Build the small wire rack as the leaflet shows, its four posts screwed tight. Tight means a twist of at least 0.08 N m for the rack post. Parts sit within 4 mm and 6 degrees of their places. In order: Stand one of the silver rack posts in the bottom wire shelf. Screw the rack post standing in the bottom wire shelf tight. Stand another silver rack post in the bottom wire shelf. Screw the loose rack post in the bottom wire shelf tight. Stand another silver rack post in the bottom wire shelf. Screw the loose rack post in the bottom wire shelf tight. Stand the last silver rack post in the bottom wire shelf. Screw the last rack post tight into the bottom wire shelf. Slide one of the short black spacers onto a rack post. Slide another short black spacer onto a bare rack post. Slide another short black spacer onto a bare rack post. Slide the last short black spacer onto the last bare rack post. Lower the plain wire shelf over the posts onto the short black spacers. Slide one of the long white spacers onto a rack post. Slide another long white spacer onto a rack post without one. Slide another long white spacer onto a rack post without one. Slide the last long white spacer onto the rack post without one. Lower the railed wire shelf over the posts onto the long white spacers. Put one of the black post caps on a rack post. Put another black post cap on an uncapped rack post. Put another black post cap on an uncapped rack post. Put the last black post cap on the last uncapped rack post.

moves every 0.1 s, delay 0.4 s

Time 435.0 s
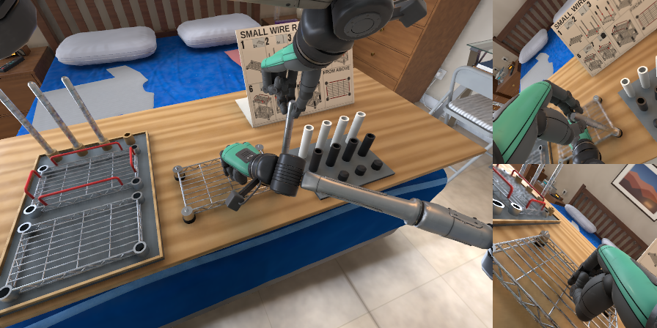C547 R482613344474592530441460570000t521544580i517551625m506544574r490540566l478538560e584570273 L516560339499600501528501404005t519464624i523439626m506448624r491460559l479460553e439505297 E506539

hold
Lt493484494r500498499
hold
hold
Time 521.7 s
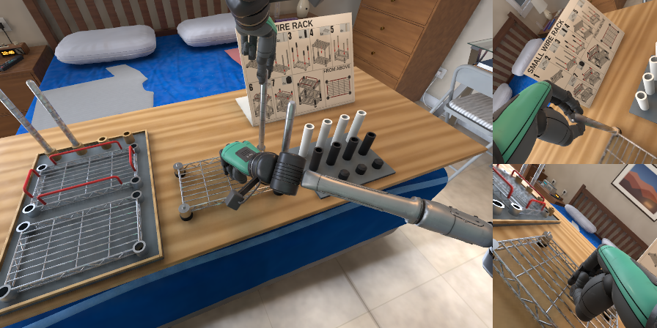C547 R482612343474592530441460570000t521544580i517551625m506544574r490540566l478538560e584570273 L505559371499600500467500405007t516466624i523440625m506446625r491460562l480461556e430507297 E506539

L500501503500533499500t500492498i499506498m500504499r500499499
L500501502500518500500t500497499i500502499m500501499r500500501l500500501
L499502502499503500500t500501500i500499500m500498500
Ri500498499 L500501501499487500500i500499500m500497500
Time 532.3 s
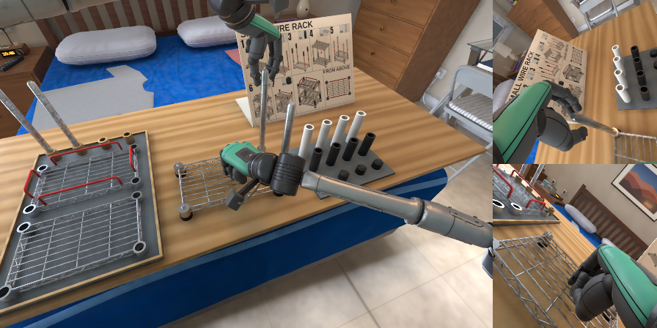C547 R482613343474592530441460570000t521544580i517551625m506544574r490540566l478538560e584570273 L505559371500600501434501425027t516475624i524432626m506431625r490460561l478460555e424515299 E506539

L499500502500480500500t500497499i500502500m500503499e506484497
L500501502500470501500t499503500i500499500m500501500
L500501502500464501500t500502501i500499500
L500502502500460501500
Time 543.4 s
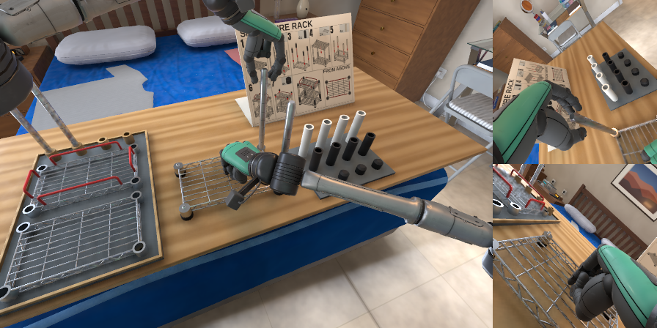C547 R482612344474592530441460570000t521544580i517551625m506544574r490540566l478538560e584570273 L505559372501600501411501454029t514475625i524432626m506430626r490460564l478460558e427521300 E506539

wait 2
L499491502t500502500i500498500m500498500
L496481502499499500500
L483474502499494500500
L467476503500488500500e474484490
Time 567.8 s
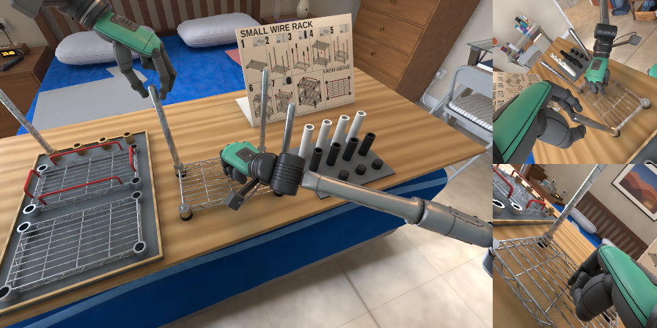C547 R482612343474592530441460570000t521544580i517551625m506544574r490540566l478538560e584570273 L448558354499600499401499483021t515471624i524434626m507436625r490460560l478460554e391519282 E506539

L500500501500448500500m500499501r500500502
L500501501500448500500r500500502l500500502
L500501501500446501500r500500502l500500502e518479514
L501501502500443501500
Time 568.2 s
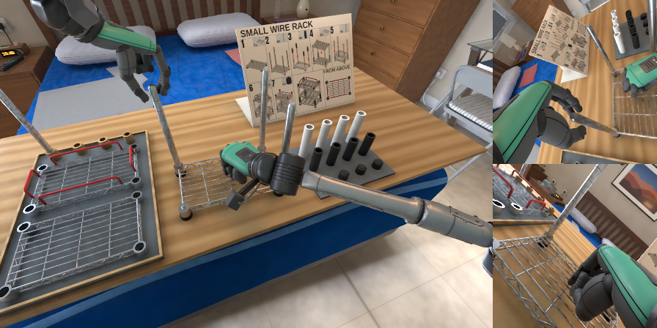C547 R482612343474592530441460570000t521544580i517551625m506544574r490540566l478538560e584570273 L448558354500600500441500420021t515472624i524435625m507435625r490460563l478460557e381517269 E506539

L501501502500440501500e538473528
L501502502499440501500
L501501502499440502500e550480531
Ri500500499 L501502502499440501500
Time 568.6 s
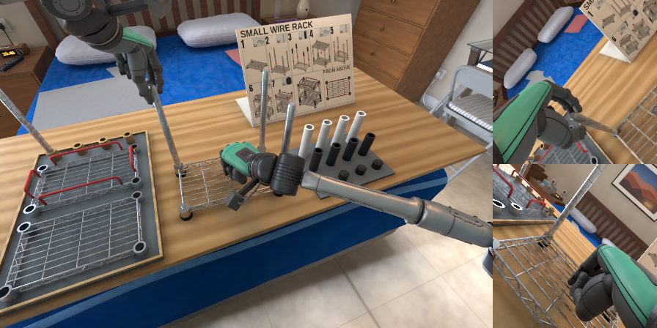C547 R482613343474592530441460570000t521544580i517551625m506544574r490540566l478538560e584570273 L448558353501600500510500401022t515472624i524435625m507434626r490460565l478461559e384511271 E506539

L501501502499439501500
L501502502498439501500i500499500m500501499e549506528
Ri500499499 L502502502498447501500t500498499m500502499
L502502502499459501500t500494499i499502500m499504499r500500499l501500499e532507515
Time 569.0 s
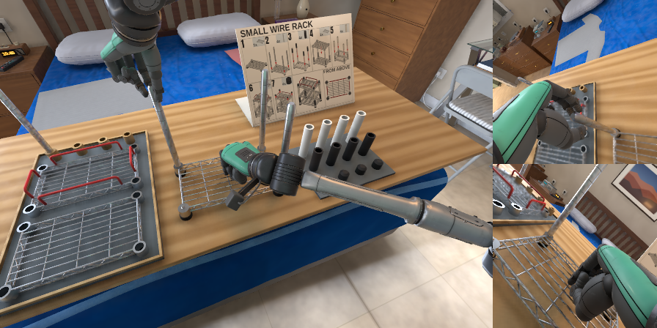C547 R482612343474592530441460570000t521544580i517551625m506544574r490540566l478538560e584570273 L448558353500600502580501441022t515472624i524435625m507434626r490460566l478461559e400502282 E506539

L501501502499473500500t500499500i500499500m499500500r500500501l501500500e522502508
Ri500499499 L500501502499484500500t500496499i500502499m500501499r500500499l500500499
L500501502499492500500t500502501i500501501m500499501r500500501l500500501e507498500
Lt500498500i500501500m500501500r500500499
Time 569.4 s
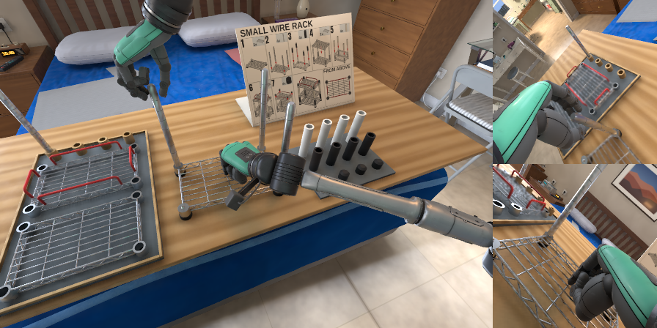C547 R481612343474592530441460570000t521544580i517551625m506544574r490540566l478538560e584570273 L449558353500600501599500514020t515470624i524434625m507436625r490460566l478461559e418502292 E506539

L500501502500500500500t500494498i500503499m500504499r500499498l500500498
Lt500502500i500501500m500499500r500500501l500501500
Ri500498499 L499501502t500503501i500498501m500499501r500500501
Lt500505501m500503501
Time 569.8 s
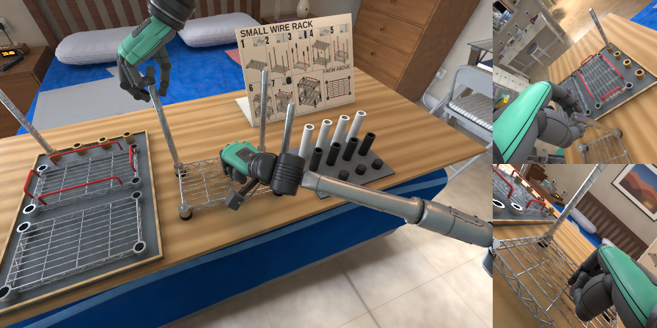C547 R482613343474592530441460570000t521544580i517551625m506544574r490540566l478538560e584570273 L449558353500600500594500535017t515468624i524436625m506436625r490460566l479461559e425503294 E506539

Li500498500l500500501
L500501502500501500500m500505500
Ri500498499 L500501502500502500500m500505500
L499501502500503500500m500505500
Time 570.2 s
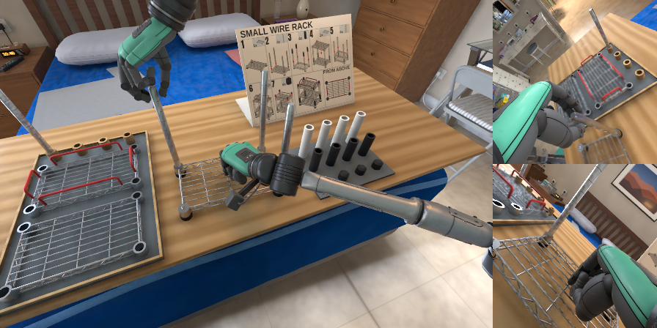C547 R482613343474592530441460570000t521544580i517551625m506544574r490540566l478538560e584570273 L449558353500600500594500535017t515469624i524436625m506437625r490460566l479461559e425503294 E506539

L499501502499505500500m500505500
L500501502499512500500
L500501502500522499500t500495499i500503499m500502498l501499499
L499501501500534499500t501490498i499505499m500504497r500500497l501500497
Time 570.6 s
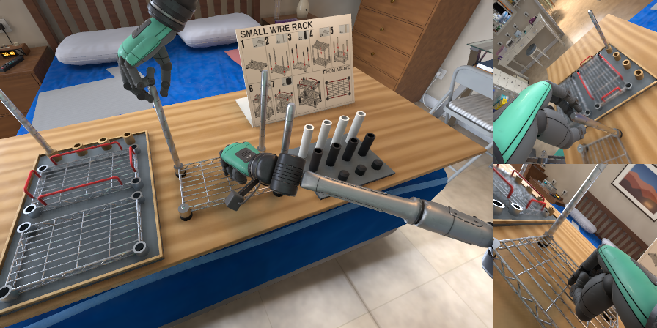C547 R482613343474592530441460570000t521544580i517551625m506544574r490540566l478538560e584570273 L449558353499600501594500533016t515471624i524434625m506443626r490460566l478461560e425503294 E506539

Ri500497499 L499501501500544499500t501488497i499506499m500505497l501500497e470488482
L499501501500551500500r500500497l501500497
L498501501500553500500t500492498i500505499m500505498r500500497l501500497
L498501502500553499500r500500497e455502473
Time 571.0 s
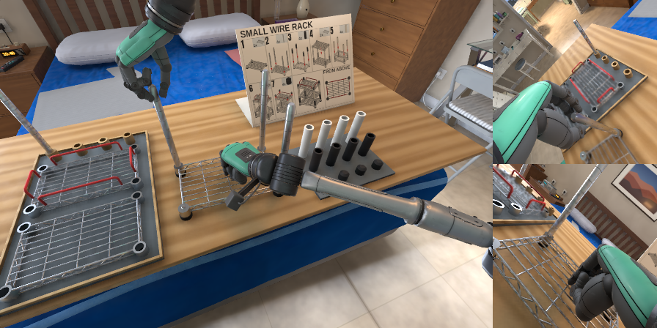C547 R482613343474592530441460570000t521544580i517551625m506544574r490540566l478538560e584570273 L448558353500600500599500511012t515468623i524436625m506446625r490460566l479461559e422501293 E506539

L499501502499553499500i499506498r500500497l500500498
L500501502499554499500t500492498i499507498m499502500r500500497l500500498
Ri500496498 L500501502500554499500l500499498e459522473
L500501502500554499500i499508498r500499498l500499498
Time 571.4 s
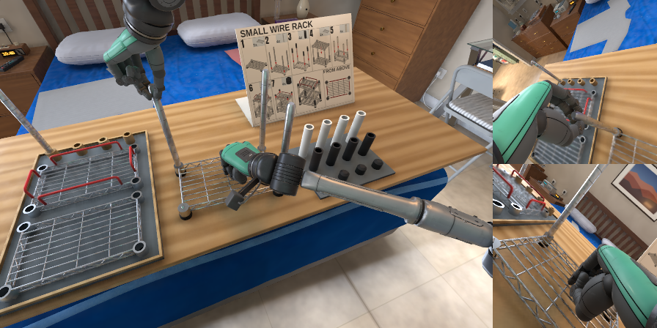C547 R482612343474592530441460570000t521544580i517552626m506544574r490540566l478538560e584570273 L448558353500600501583501444004t516463623i523438625m506450623r490460562l479461555e407498285 E506539

L500501502500554499500t500492498i499509498
L501501503500553499500m500502499r499499499l500499499
Ri500498499 L501501503500552499500i499510497r499499499
L501501502500552500500t502491497i499510497m500503499l500499499
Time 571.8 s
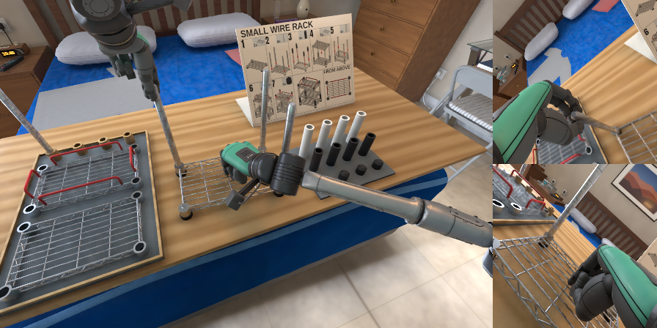C547 R482612344474592530441460570000t521544580i517550625m506544574r490540566l478538560e584570273 L448558353500600500522500403003t516462623i523437625m506451624r490460558l479460553e390504274 E506539

L501502502499552500500
L501502502499552499500r500499499
Ri500499499 L502502502498553499500
L502502501498554499500
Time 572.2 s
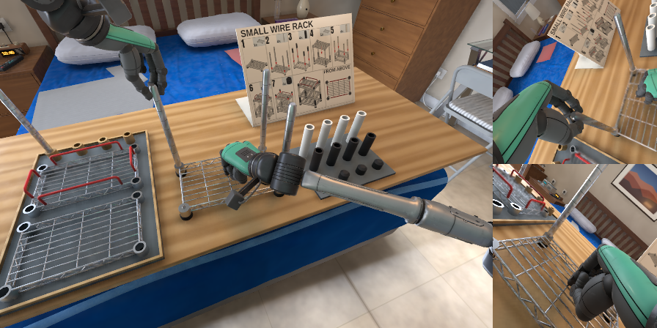C547 R482612344474592530441460570000t521544580i517550625m506544574r490540566l478538560e584570273 L447558354500600500451500413002t514463623i524438625m505451624r490459557l479459552e381514268 E506539

L502502501499555499500
Ri500499499 L502501500499555499500e539502536
L502501500498555500500
Ri500500499 L502501499498551501500t503490497i498510497m500501500r500499499
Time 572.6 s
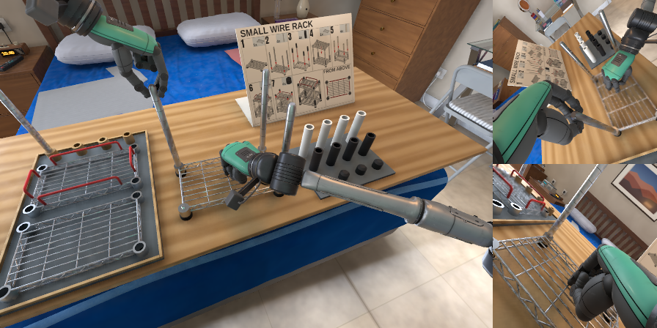C547 R482612343474592530441460570000t521544580i517550625m506544574r490540566l478538560e584570273 L447558355500600501406500467002t515462623i524438625m505452624r490458556l478459551e384518274 E506539

L501501499498542500500
L500501499498528500500t502494498i499505498
L500501499499512501500t500499500i501500500m500499500r500501500
L499501499499496502500t500500499i500499500e496496497
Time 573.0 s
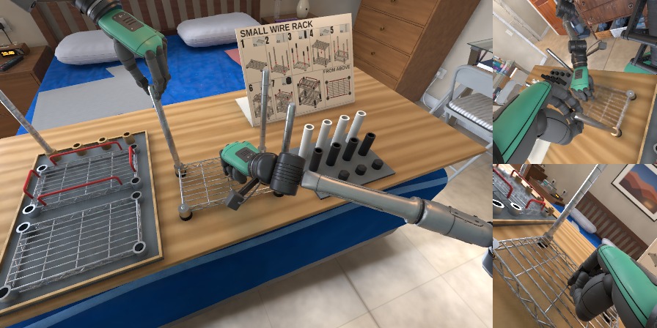C547 R482612343474592530441460570000t521544580i517550625m506544574r490540566l478538560e584570273 L448558355501600501409500541002t515463623i524439625m505452624r490458556l478459551e399520288 E506539

Ri500500499 L498501499499482501500t500501500i500498500m500497500
L498501500499469501500t500501500i500497500m500496500
L498501499499454501500t501502500i500496500m500496500e454499472
L498501499499444501500t501506500i500494500m500487501r500500503l500501503
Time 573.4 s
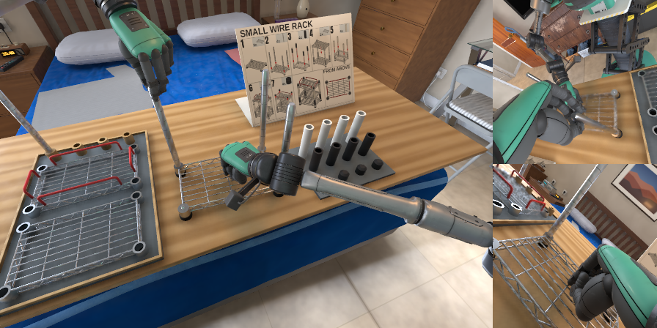C547 R481612343474592530441460570000t521544580i517550625m506544574r490540566l478538560e584570273 L449558355501600501426500567004t514465624i524438625m505453624r490458556l478459551e411521296 E506539

Re498503499 L498501499499440500500i500497500m501482501r500501503e452495458
Ri500501500 L499501499500441499500i500501500m501482501r500501507l501502506
L500501500500443499500m501491501
L501501500500444499500m500500501r500500503l500500503e480493472
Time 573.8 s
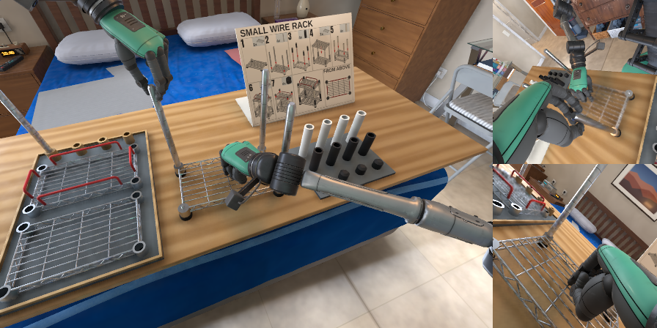C547 R482612343474592530441460570000t521544580i517550625m506544574r490540566l478538560e584570273 L448558355499600501403499524010t514467624i524435625m505449623r490458556l478459551e400520289 E506539

L501501500500446500500t500500501m500504501r500500502l500500502
L501501500500448500500r500500502l500500502
L500501501500448500500m500502500
L500501502500448500500r500500502
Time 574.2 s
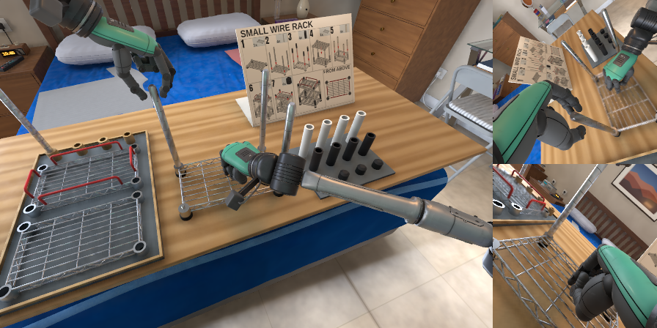C547 R482612343474592530441460570000t521544580i517551625m506544574r490540566l478538560e584570273 L447558354500600500416500446024t515471624i524434625m506430625r490459563l479461557e384519274 E506539

L500501502500446501500
L500501502500443501500
L501501502500440501500
Ri500499499 L501501502499439501500e544479533
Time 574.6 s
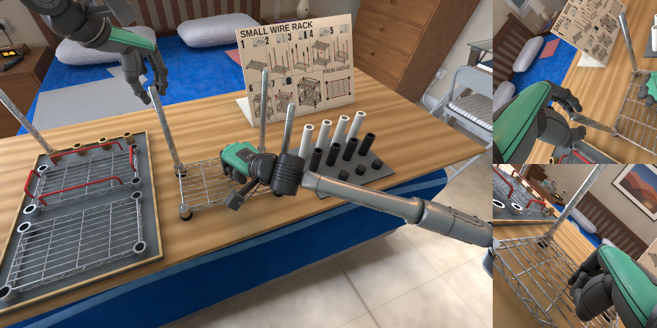C547 R482613343474592530441460570000t521544580i517551625m506544574r490540566l478538560e584570273 L448558353501600500473500404022t515471625i524434625m506434626r490459565l478461559e381515268 E506539

Ri500499499 L501502502498440501500e550479532
L501502502498440502500e553484530
L501501502499440502500
L502501502499439502500t500499500m500501500e550503527
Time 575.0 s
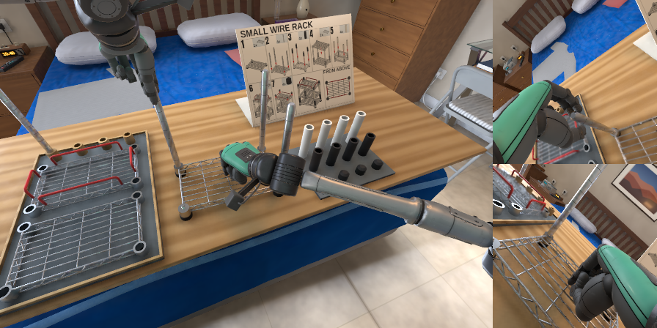C547 R482613343474592530441460570000t521544580i517551625m506544574r490540566l478538560e584570273 L448558353501600501550501413022t515471625i524434625m506435625r490459566l478461559e390508276 E506539

L502502503498447501500i500502500m500502500e544503520
L502502502498459500500e535502514
L501501502499473500500
L500501502500484500500
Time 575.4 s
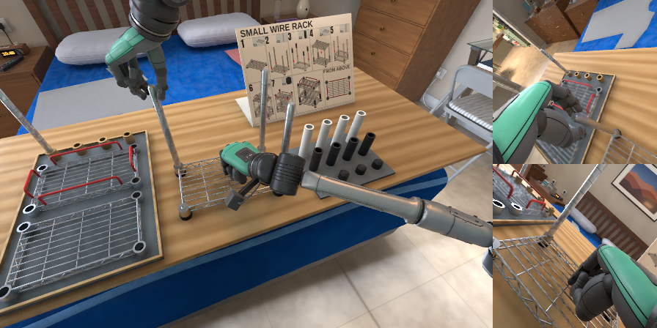C547 R481612343474592530441460570000t521544580i517551625m506544574r490540566l478538560e584570273 L448558353500600502598500478021t515471625i524434625m506435625r490459566l478461559e409502288 E506539

L499501502500492500500
Ri500498499
hold
hold
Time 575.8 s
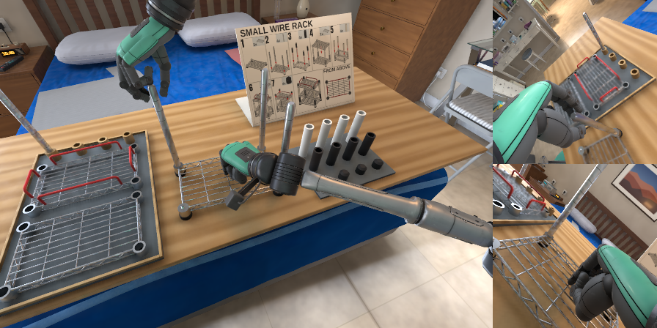C547 R481612343474592530441460570000t521544580i517551625m506544574r490540566l478538560e584570273 L449558353500600500595500531019t515470625i524436625m506436625r490459566l478461559e423503294 E506539

Lt500496500i500503500m500504500
L501502502499501500500t500494500i500505500m500505500
Lt500494500i500505500m500505500
L501501502500502500500t500494500i500501500m500506500
Ri500498499 L500501502500504500500t500499500m500505500
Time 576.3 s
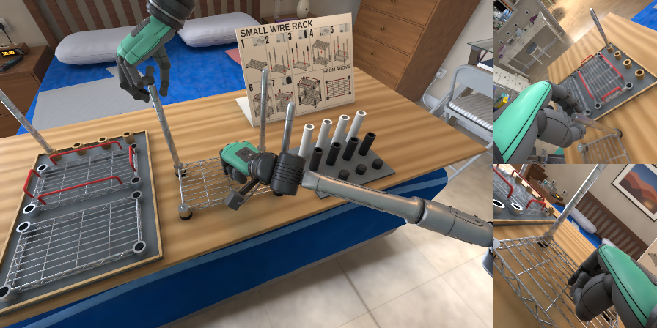C547 R482612343474592530441460570000t521544580i517551625m506544574r490540566l478538560e584570273 L449558353500600501594500535018t515470625i524437625m506437625r490459566l478461559e424504294 E506539

L500501502500508500500t500500499m500506499
L499501502500516500500t500494498i499504499m500501499e492492494
L499501502500526500500t501489497i499506498m500502498r500500498l501500499
L499501501500538499500t501487497i499507498m500503498r500500497l501500497
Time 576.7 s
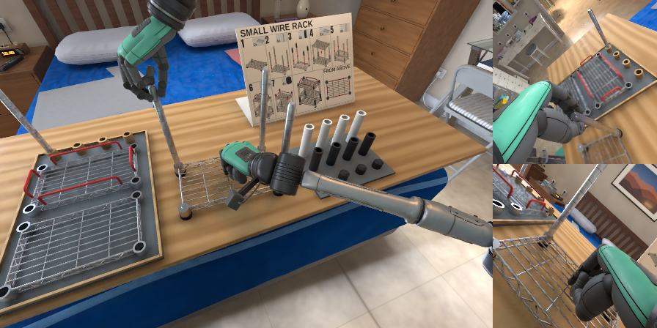C547 R482612343474592530441460570000t521544580i517551625m506544574r490540566l478538560e584570273 L449558353500600500594500533009t515465625i524438626m506443626r490459566l478461559e424504294 E506539

L499501501499547499500e466490481
L498501501500552499500t501488496i498507498r500500497l501500497
Ri500497499 L498501501500554500500t501487496i498508498m499505498r500500497
L499501501500554500500t501486495i498509497r500500497l500500498e456506474
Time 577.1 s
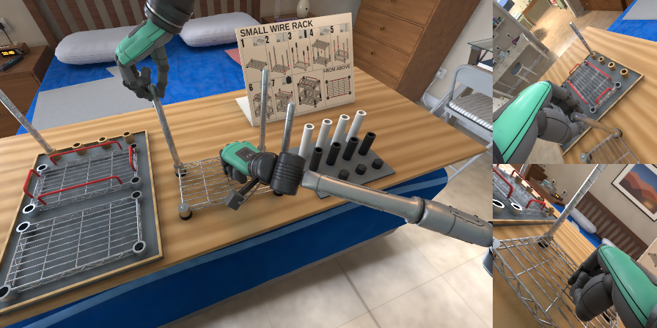C547 R481612343474592530441460570000t521544580i517551625m506544574r490540566l478538560e584570273 L449558353499600501600501506007t515464625i524439626m506445625r490459565l479461559e421501292 E506539

L499501502500554499500r500500497l500500498
L499501502499553499500i498510497l500500498
L499501502499553499500r500499497l500499498e463521474
L500501502500554500500
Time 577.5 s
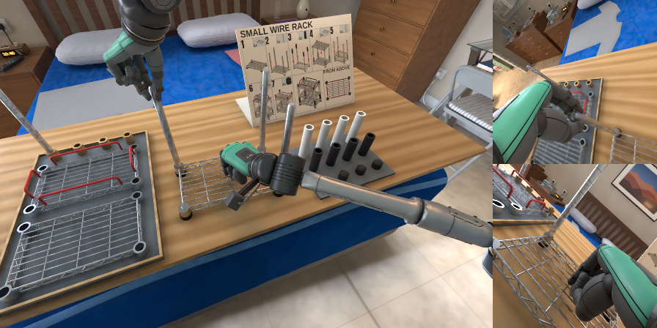C547 R482613344474592530441460570000t521544580i517551625m506544574r490540566l478538560e584570273 L448559353500600501578501438005t515463625i524438626m506446625r490460561l479461555e405499284 E506539

L501501503500554499500
L501501503500553499500i498511497r499499499l500499499
L501501503500552499500
L502501503500552499500
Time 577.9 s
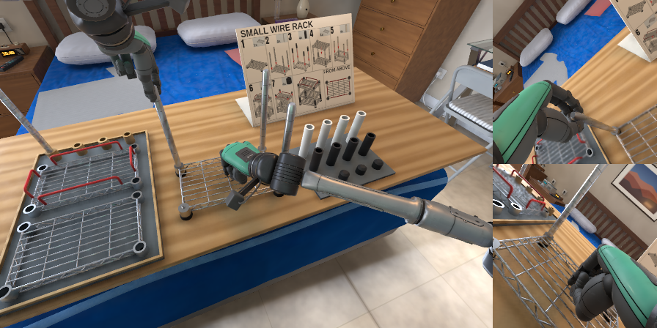C547 R482612343474592530441460570000t521544580i517551625m506544574r490540566l478538560e584570273 L448558353500600500515500401004t515462624i524438626m505447625r490459558l479460553e389506273 E506539

L502501503499552499500m501502499r500499499l500499499
L502501502499552500500
L502501502499553500500
Ri500499499 L503501501499555500500
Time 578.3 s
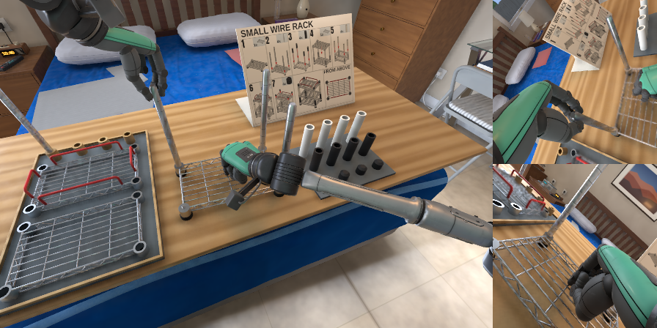C547 R482612343474592530441460570000t521544580i517550625m506544574r490540566l478538560e584570273 L448558354500600501445500417004t514462624i524439626m505447625r490458557l478459551e381515268 E506539

L503501501499555499500
L503501501499555499500e543502538
L502501501498554500500
L502501500499547501500
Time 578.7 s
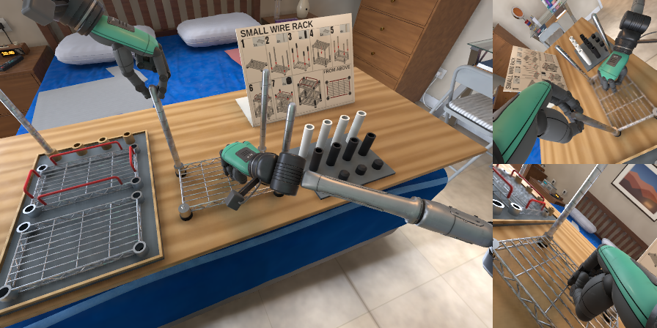C547 R482612343474592530441460570000t521544580i517550625m506544574r490540566l478538560e584570273 L448558354500600501403500474005t514463624i524439626m506447625r490457556l478458551e385519275 E506539

Ri500500499 L502501500499537501500t501488496i499508497m500501499
L501501500499522501500t500495499i500504499
Ri500501500 L500501501499506501500t500501500i500499500m500499500
L500501501499490501500e491496495
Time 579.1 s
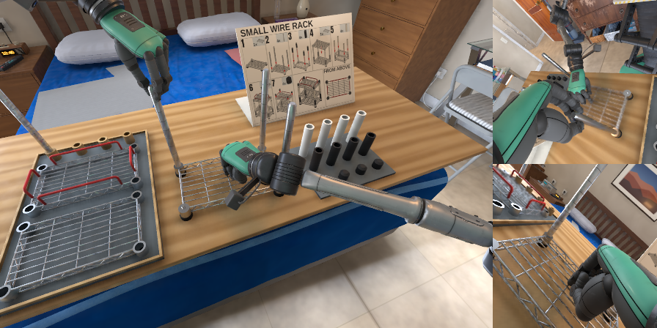C547 R482612343474592530441460570000t521544580i517550625m506544574r490540566l478538560e584569273 L448558354501600500412501547005t515463624i524439626m506447625r490457556l478458551e401520290 E506539

L499501501499478501500t500501499i499498500m500498500
L498501501499463501500t500502500i499498500m500497500
Ri500502500 L498501501500449501500t500504500i500495500m500494501e450499467
L498501501500442501500t501507500i500495500m500490501r500502503l500501501
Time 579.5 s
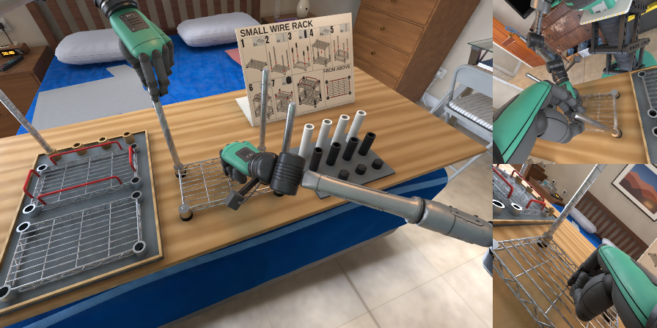C547 R482612343474592530441460570000t521544580i517550625m506544574r490540566l478538560e584569273 L449558354501600500425500566007t515465625i525438626m506447624r490457556l478458551e411521296 E506539

Re498503499 L498500500500440500500i500499500r500502506l501502505e455495458
L499501501500441500500t501503500i500501499r500502505l500502504
L500501501501443500500m500498500l501501506
L500501501501446500500r500500502e482492473
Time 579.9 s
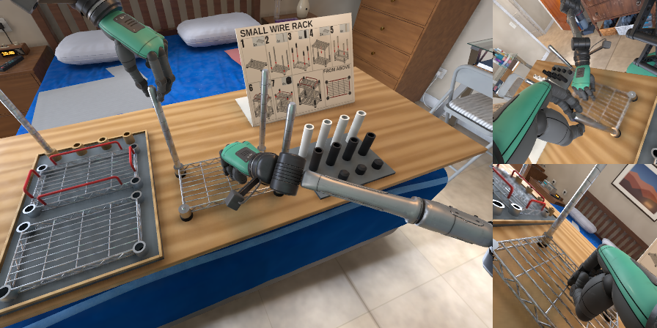C547 R482612343474592530441460570000t521544580i517550625m506544574r490540566l478538560e584570273 L448559354499600500401499516015t514468625i524434626m506442625r490458556l478458551e398520288 E506539

L500500501501448500500t500499500r500500502l501500504
L500500501501448500500r500500502l500500502
L501501501500448500500r500500502e505484500
L501501502500447500500r500500502
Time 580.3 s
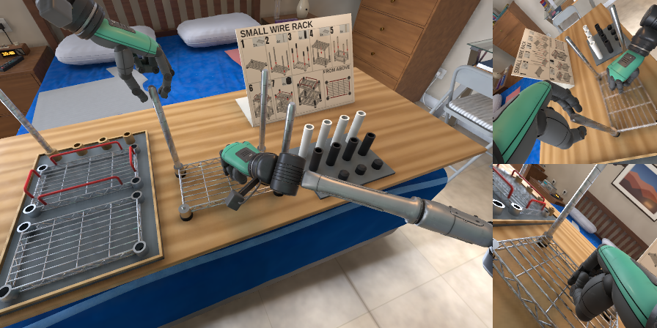C547 R482612343474592530440460570000t521544580i517551625m506544574r490540566l478538560e584570273 L448559354500600499420499440022t515472625i524435625m506435625r490460562l479461557e383519273 E506539

L500501502500445501500r500500502
L500502502500442501500e532475525
L500501502500440501500
L501501503499439501500e548476531
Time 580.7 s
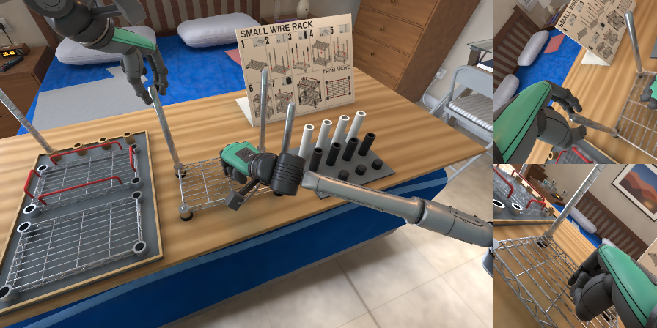C547 R482613343474592530440460570000t521544580i517551625m506544574r490540566l478538560e584570273 L448559353501600500480500402022t515472625i524434625m506435625r490460565l478461559e382514269 E506539

L501502503499439501500
L501501503499440502500
L501501502498440501500e549501528
L502502502498442501500t500499500i500502500m500501500
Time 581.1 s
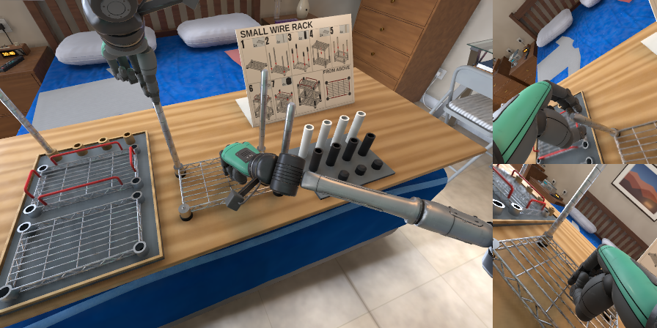C547 R482613343474592530441460570000t521544580i517551625m506544574r490540566l478538560e584570273 L448559353501600501557501418022t515472625i524434625m506435625r490460566l479461559e392505277 E506539

L502502502499451501500t500495499m500502500r500500499
L501501502499464501500t500499500m500501500r500499500e527506512
L500501502499478500500r500499500
L500501502499488500500r500500501e513497502
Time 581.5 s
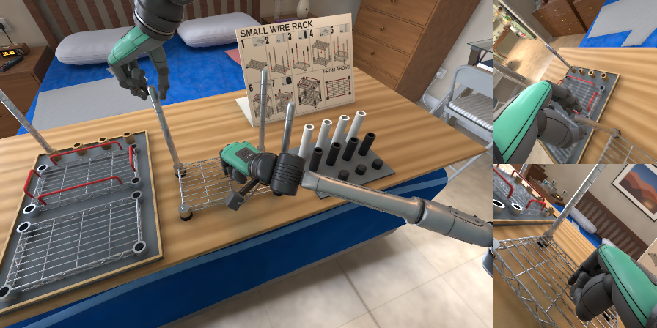C547 R482612343474592530441460570000t521544580i517551626m506544574r490540566l478538560e584570273 L448558353500600501599500487022t515472625i524434625m506435625r490460566l479461559e412501289 E506539

Ri500499499 L500502502500495500500
L500501503500498500500
hold
Ri500498499
